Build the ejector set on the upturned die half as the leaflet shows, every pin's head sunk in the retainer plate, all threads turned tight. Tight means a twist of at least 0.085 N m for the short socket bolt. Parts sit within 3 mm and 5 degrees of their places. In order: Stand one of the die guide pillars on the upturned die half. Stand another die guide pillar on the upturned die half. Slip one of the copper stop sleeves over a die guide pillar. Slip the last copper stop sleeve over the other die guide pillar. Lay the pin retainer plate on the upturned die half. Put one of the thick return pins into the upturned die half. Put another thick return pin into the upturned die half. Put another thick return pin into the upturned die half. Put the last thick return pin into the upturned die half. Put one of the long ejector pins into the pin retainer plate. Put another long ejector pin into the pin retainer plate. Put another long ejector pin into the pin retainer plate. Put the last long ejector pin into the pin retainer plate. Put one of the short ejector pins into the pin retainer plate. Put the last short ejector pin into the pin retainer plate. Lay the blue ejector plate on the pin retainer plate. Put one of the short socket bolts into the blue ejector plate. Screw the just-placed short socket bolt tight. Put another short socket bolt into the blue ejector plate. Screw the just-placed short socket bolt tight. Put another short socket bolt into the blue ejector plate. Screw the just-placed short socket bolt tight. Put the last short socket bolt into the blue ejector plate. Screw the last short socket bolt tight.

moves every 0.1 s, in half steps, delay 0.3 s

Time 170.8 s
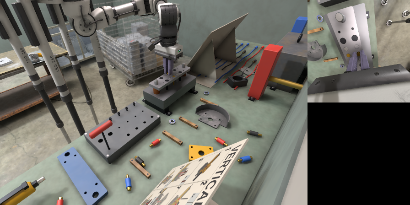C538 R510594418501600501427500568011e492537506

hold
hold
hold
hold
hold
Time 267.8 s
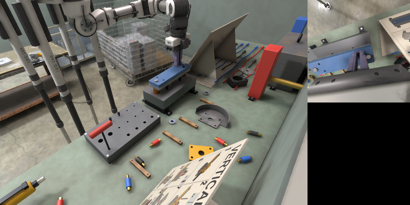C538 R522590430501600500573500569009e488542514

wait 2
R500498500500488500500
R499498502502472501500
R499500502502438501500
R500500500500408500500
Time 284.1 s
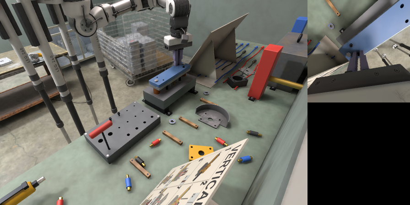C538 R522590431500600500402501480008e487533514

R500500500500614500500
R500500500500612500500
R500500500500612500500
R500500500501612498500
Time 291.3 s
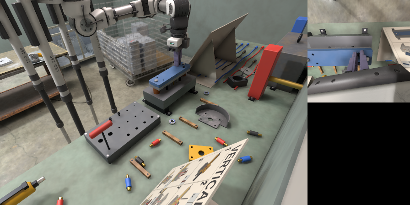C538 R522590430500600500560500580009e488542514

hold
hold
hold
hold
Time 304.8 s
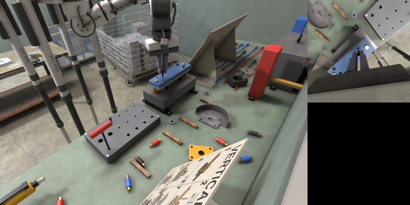C538 R504583401501600501405501470009e494519490

hold
R503504497
R501506498
R501510498
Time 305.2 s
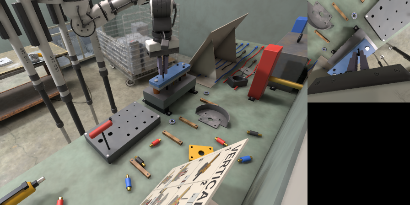C538 R504584400501600501405501470009e494519489

R500514500
R500516500
R500514500
R500512500
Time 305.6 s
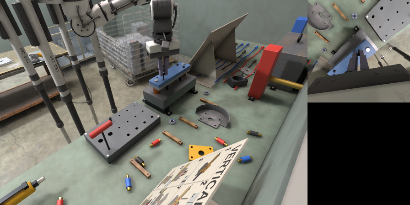C538 R505585399501600501405501470009e495520489

R500510500
R500508500
R500506500
R500506500
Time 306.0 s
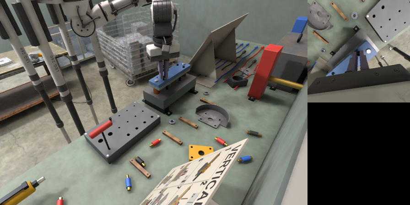C538 R505588400501600501405501470009e495521489

R500504500
hold
hold
hold
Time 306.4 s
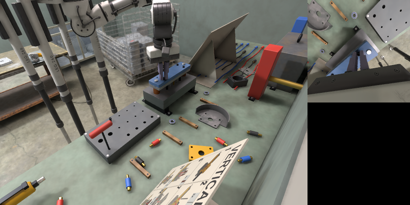C538 R505589399501600501405501470009e495522489

hold
R500500500502508501500
R500500500502524501500
R500500500500560500500
R500500500500594500500
R500500500500612500500
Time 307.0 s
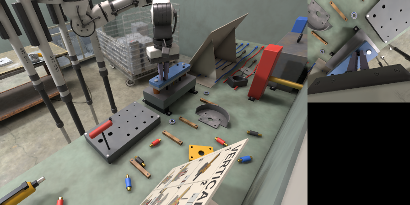C538 R505589399500600501404501473009e496522488

R500500500500616500500
R500500500500616500500
R500500500500618500500
R499500502500618500500
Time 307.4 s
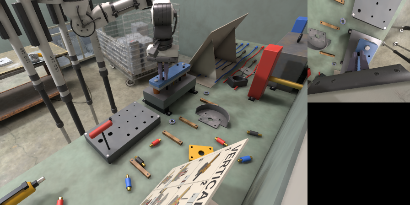C538 R505589399501600501407500537009e497527489

R499500502500616500500
R499500502502616501500
R499500502502616501500
R499500502500616500500
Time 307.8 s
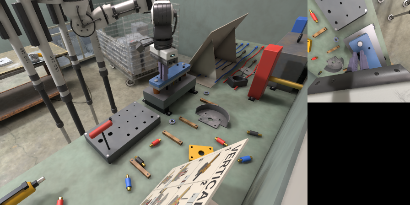C538 R505589399501600501464500593009e498532489

R499500502500618500500
R500500503500618500500
R500500503502608501510
R500500503502562501505
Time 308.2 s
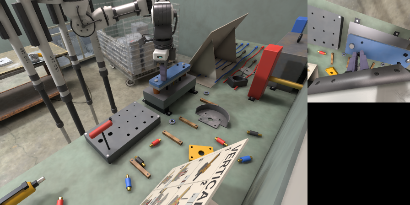C538 R505589399501600501543499590009e498536489

R500500503500504500500
R500500503500446500500
R500500503501408498500
R500500500500388500500
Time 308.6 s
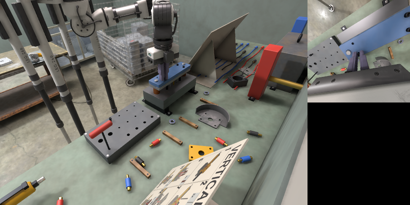C538 R505589399500600501586500551009e499538489

R498500499500384500500
R500500500500386500500
R500500500500386500500
R500500500500386500500
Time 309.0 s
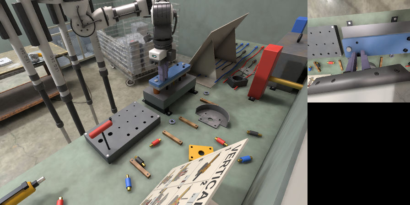C538 R505590400501600501538499592014e498534489

R500500500500386500500
R500500500500386500500
R500500500500384500500
R500500500500384500500e497484500
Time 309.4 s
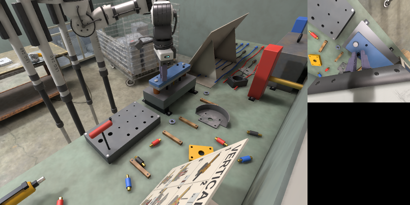C538 R505589400501600501461499592014e497530489

R498500499498386499500
R498500499498386499500
R500500500500386500500
R500500500500386500500
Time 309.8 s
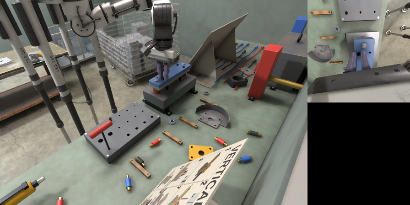C538 R505589400500600502406500535014e497526489

R500500500500386500500
R500500500500386500500
R500500500498386499500e497494500
R500500500498386499500e502508501
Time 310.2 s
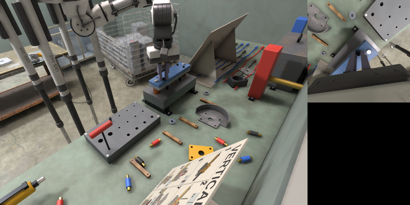C538 R505590400500600501414501448014e495520488

R500500500500384500500
R501498498500384500500e500500500
R500500500500386500500e502506501
R500502500500386500500
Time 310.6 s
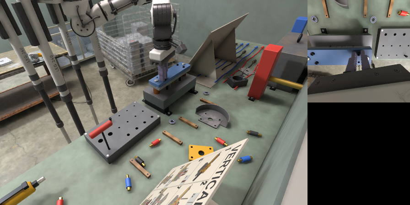C538 R505590400501600501468501405014e495519488

R500500500500394500486e498494499
hold
R500500500500496500500
R502500501500554500500
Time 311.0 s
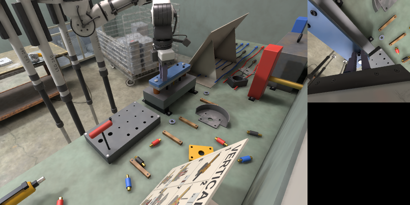C538 R505590399500600501546501411014e495519488

R500500500500592500500e509530505
R500500500500610500500
R500500500500614500500
R500500500500614500500
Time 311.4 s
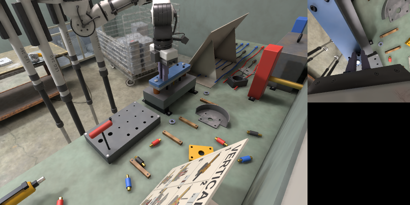C538 R505590400500600501540501408014e496522488

R500500500500614500500
R500500500500614500500
R502500501500614500500
R502500501500614500500
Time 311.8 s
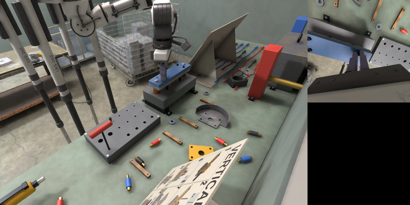C538 R505589399500600501462501407009e497527489

R502500501500616500500
R500500500500616500500
R500500500500614500500
R500500500500614500500
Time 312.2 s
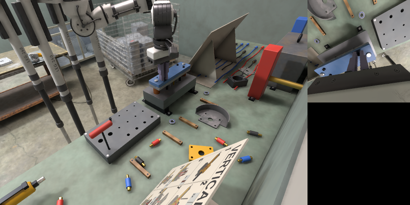C538 R505590399500600501407501463009e498532489

R500500503500614500500
R500500503500614500500
R500500503500614500500
R502500501500614500500
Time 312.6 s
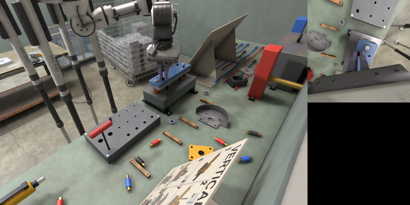C538 R505590399500600501414500550009e498535489

R500500503501614498500
R500500503501616498500
R500500503500616500500
R500500503502614501500e503520497
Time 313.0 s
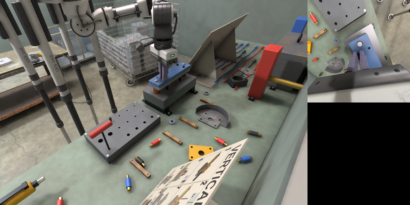C538 R505590399500600501466499594009e499538489

R500500503501614498500
R500500503501614498500
R500500503500606500500
R500500503502570501500
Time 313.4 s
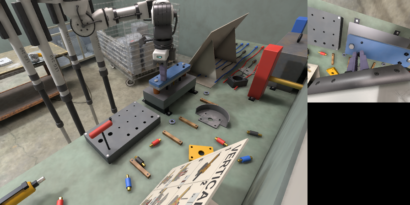C538 R505590399500600501545499589009e499542489

hold
R500500503501506498500
hold
hold
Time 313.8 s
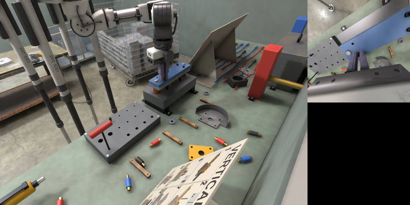C538 R505590399500600501588500547009e499543488

R500500503502488501510
R500500503502472501505
R500500503500438500500
R500500503501406498500
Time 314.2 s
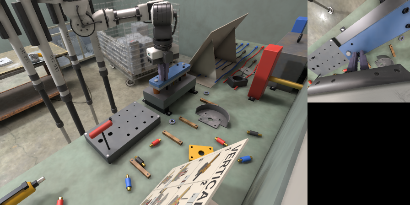C538 R505590399500600500587500549009e499543488

R502500501500388500500
R498500499500386500500
R500500500500386500500e500494497
R500500500500386500500
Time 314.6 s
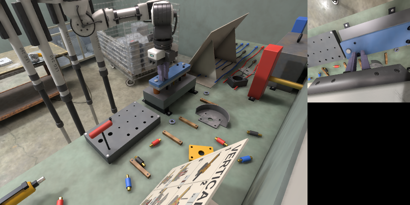C538 R505590400501600501556499583014e499540489

R500500500500386500500
R500500500500386500500
R500500500500384500500
R500500500499384502500
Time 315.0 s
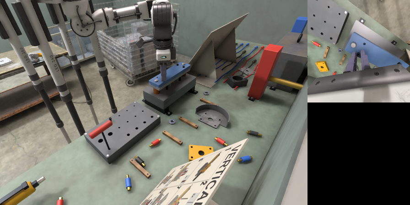C538 R505590400501600501480499598014e499539489

R500500500500386500500
R500500500500386500500
R498500499498386499500e497486500
R500500500498386499500
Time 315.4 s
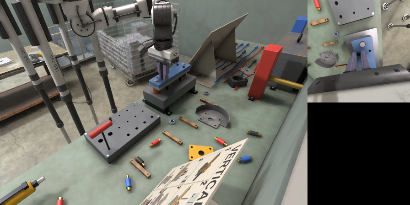C538 R505590400500600501415499553014e498535489

R500500500500386500500
R500500500500386500500
R500500500500386500500
R500500500500384500500e497486500
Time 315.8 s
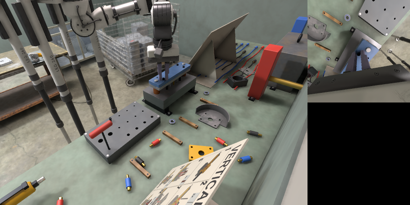C538 R505590400500600501406501466014e498532489

R500500500500384500500
R498500499500386500500
R498500499500386500500
R500500500500386500500
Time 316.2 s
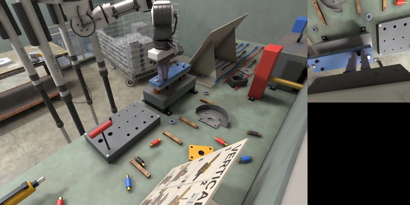C538 R505590400500600501459501409014e497528489

R500500500500386500500
R500500500500394500486
R500500500
R500500500500496500500
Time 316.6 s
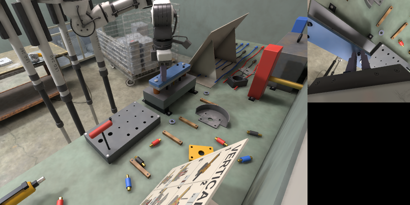C538 R505590400500600501537501407014e496522488

R500500500500554500500
R500500500500592500500
R500500500500610500500
R500500500500614500500
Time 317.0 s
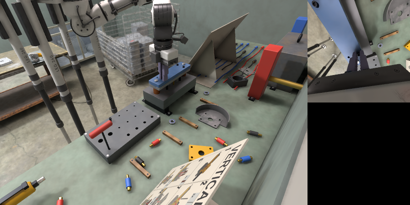C538 R505590399500600501555501416009e495521488

R502500501500614500500e507532504
R500500500500616500500
R502500501500614500500
R500500500500614500500
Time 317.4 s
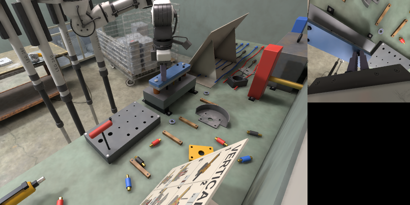C538 R505590399500600501482501402009e497527489

R502500501500614500500
R502500501500616500500
R502500501500614500500
R502500501500614500500
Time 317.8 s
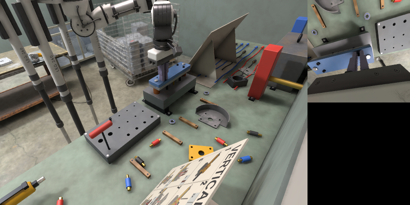C538 R505590399500600501417501445009e498531489

R502500501500614500500
R502500501500614500500
R502500501500614500500
R502500501500614500500
